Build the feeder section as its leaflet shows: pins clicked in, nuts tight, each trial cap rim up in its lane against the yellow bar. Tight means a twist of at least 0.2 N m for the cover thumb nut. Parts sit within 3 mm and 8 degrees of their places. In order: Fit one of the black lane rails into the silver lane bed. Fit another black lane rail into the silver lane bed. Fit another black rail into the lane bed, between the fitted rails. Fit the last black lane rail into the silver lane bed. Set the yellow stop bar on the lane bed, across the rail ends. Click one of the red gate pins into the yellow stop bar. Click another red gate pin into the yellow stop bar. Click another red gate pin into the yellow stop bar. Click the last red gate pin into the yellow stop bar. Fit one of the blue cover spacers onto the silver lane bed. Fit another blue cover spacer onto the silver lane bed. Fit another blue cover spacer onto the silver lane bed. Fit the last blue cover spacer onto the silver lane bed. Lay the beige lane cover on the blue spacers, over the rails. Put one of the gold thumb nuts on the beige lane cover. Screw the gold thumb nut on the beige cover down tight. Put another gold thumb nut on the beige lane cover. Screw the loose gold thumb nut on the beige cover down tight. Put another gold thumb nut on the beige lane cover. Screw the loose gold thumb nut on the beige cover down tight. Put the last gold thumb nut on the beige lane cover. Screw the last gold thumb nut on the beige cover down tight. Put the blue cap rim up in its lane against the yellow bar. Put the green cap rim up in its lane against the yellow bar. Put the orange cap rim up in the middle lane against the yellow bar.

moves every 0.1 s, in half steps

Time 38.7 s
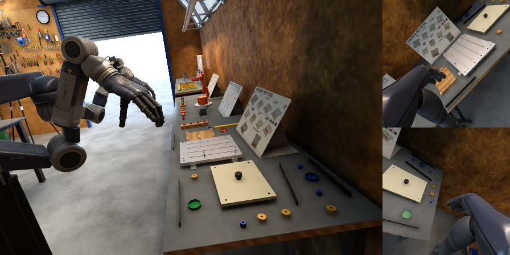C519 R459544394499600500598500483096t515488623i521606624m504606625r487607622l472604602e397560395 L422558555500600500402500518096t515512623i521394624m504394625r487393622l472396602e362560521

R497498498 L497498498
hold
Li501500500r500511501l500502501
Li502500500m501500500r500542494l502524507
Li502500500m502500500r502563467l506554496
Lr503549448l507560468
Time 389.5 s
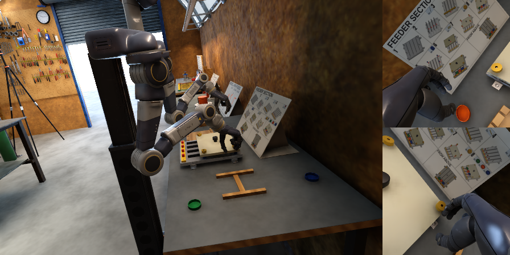C519 R529613477500600501591500541036t515521624i523570625m507573625r490540566l479539560e449586418 L536596575500600500404500529027t515474624i524432626m506432625r490459566l479461559e463587547

R468500530502488501500i501494499
R479498536500488500500i501500500
R485500542499488502500i500504501
R499502541499488502500i500504501m501504502
R515504530500488500500m501507503
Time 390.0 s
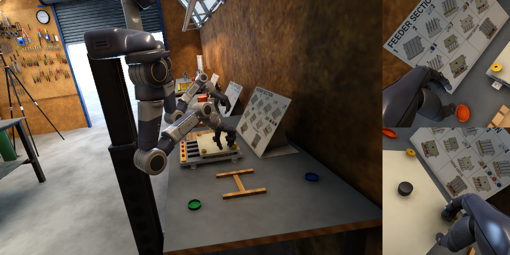C519 R526613486500600500586500551033t515521624i523571625m506567624r490540566l479539560e452587419 L536596576500600500404500529027t515474624i524432626m506432625r490459566l479461559e463587547

R527504514500488500500i500501500m501508503
R533502499500490500500m500508502
R532500482500490500500m500506501
R529500466500490500500m499504501
R526502460500490500500
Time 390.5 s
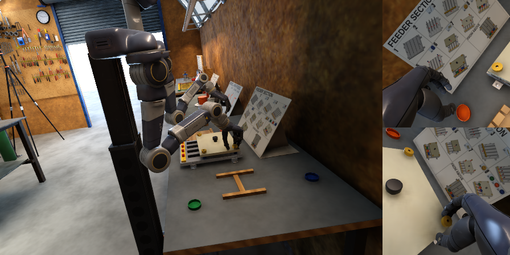C519 R534613484499600500580500560039t515521624i524573626m507577627r490540566l479539560e455588425 L536597576500600500404500529027t515474624i524432626m506432625r490459566l479461559e463587547

R520500463500490500500m499498499
R511500462500490500500m500497499
R497502461500490500500i499494499m500496499
R481502466500490500500i499492499
R468500476499490502500i499490499
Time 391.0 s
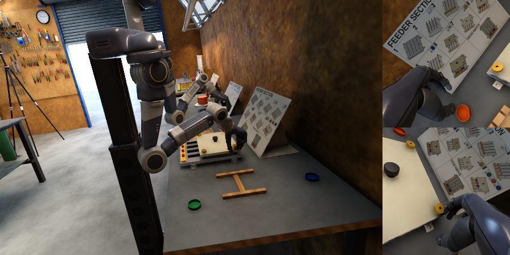C519 R535613475500600501574500567038t515521624i523576626m506573625r490540566l479539560e452587424 L536597576500600500404500529027t515474624i524432626m506432625r490459566l479461559e463587547

R460500497499488502500i500490499
R459500518500488500500i501494499
R467498529500490500500i501500500
R472500535500488500500i500503500
R487502539502486501500i500504500m501504501
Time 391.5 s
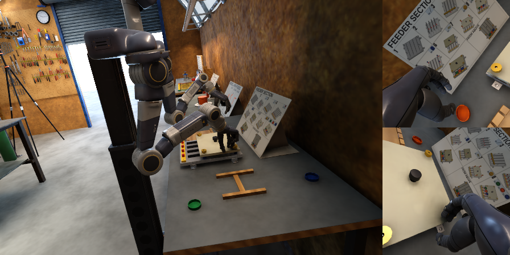C519 R527613481500600501567499574032t515521624i523570625m506567624r490540566l479539560e449586420 L536596575500600500404500529027t515474624i524432626m506432625r490459566l479461559e463587547

R506504534501488503500i500503501m501507502
R521504524499490502500m501509502
R532502512500490500500m501510502
R536502494500490500500m500508502
R536500479500490500500
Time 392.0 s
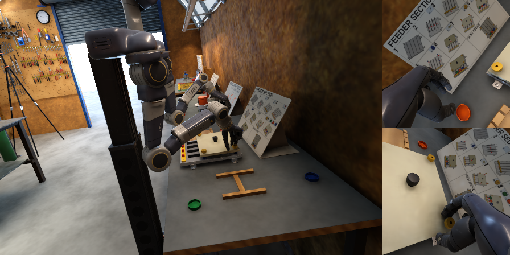C519 R533614485499600500559500581039t515521624i524572626m507578626r490540566l479539560e456588427 L536597576500600500404500529027t515474624i524432626m506432625r490459566l479461559e463587547

R520500482m499500501
Rm499498500
Ri500499499m499496499
Rm500495498
R503498495i499498499m500494498
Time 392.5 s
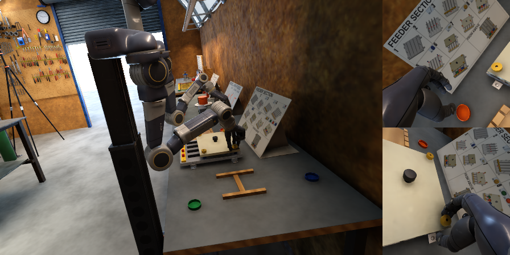C519 R535614483499600501557500582039t515521624i524573625m506576626r490540566l479539560e457588429 L536596576500600500404500529027t515474624i524432626m506432625r490459566l479461559e463587547

R515498486500496500500m500494499
R524500475500492500500m500494499
R520500466500490500500i499496500m500495499
R506500462500490500500i498493500m501500500
R492500463498490499500i498490499m500502500
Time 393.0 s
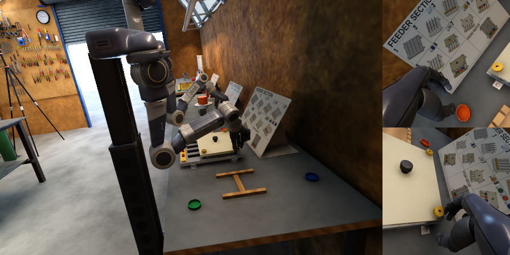C519 R539613477499600501550500586039t515521624i523578626m507570625r490540566l479539560e460588432 L536597576500600500404500529027t515474624i524432626m506432625r490459566l479461559e463587547

R476500470498490499500i499490499
R461500487500488500500i500492499
R456500504500488500500i501498500
R460500516500490500500i501503500
R465502524501488503500m501501501
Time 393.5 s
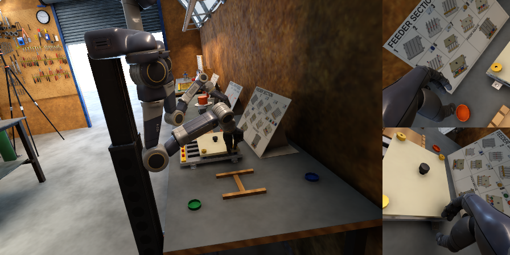C519 R530613476500600501542499591033t515521624i523570625m505568623r490540566l479539560e454588427 L536596576500600500404500529027t515474624i524432626m506432625r490459566l479461559e463587547

R476504530501488503500i501503501
R491504534499488502500m501507503
R508504533499488502500i500501500m501510503
R525504524499488502500m501512503
R539502509500490500500m500515504
